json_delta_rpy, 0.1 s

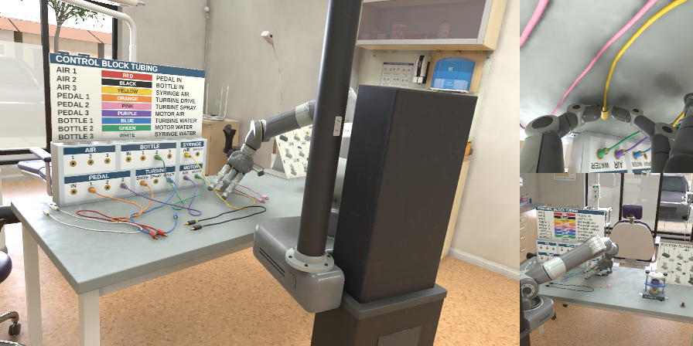R 761 8 851, 17 40 -90, -80 59 11, 15, tips 0 -20 158, 30 124 157, 0 18 160, -30 125 157. Base. Camera -573 540 1283, 87 -44 -24, -43 -90 10

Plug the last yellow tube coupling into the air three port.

{"arm": {"position": {"x": -0.1, "y": 0.0, "z": -1.7}}}
